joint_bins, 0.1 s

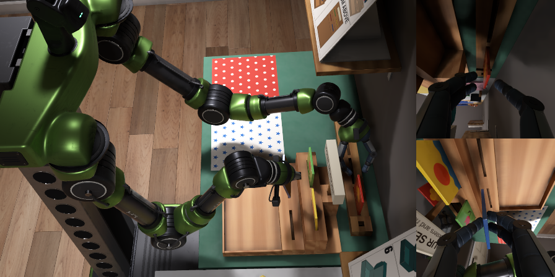R joints -7 14 132 9 -91 -156, 546 -91 202, 21 41 -89, -98 9 -19, 1, tips 0 -9 145, 12 9 146, -12 9 147. L joints -9 39 70 24 -57 -157, 766 -17 125, 8 -63 -77, 100 4 7, 30, tips 0 24 146, 12 -23 147, -12 -23 147. Torso joints 537. Base. Camera 465 -831 1433, -9 58 -81, 100 3 -9

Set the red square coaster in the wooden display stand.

128 128 128 128 128 128 0 128 128 128 128 128 128 128 128 128 127 129 125 128 130 128 61 128 128 128 128 128 128 128 128 128 128 128 128 128
